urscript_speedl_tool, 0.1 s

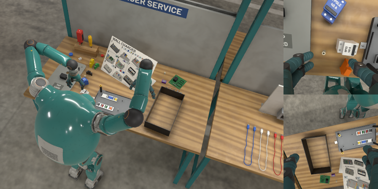R 110 1318 958, 0 100 0, -89 0 46, 126, tips 0 -75 146, 12 74 147, -12 74 147. L -345 1625 1197, 0 100 -1, 96 -1 -29, 71, tips 0 45 145, 12 -43 147, -12 -43 147. Base. Camera 1737, 6 81 58, 100 -8 0

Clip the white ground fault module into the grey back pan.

speedl(in_tool([0.000, 0.000, 0.000, 0.00, 0.00, 0.00]), a=5) # right
rq_move(0) # right
set_thumb([0.000, 0.000, 0.000]) # right
set_index([0.000, 0.000, 0.000]) # right
set_middle([0.000, 0.000, 0.000]) # right
speedl(in_tool([0.000, 0.000, 0.000, 0.00, 0.00, 0.00]), a=5) # left
rq_move(112) # left
set_thumb([0.000, 0.000, 0.000]) # left
set_index([0.000, 0.000, 0.000]) # left
set_middle([0.000, 0.000, 0.000]) # left
set_base([0.015, -0.073, -0.32])
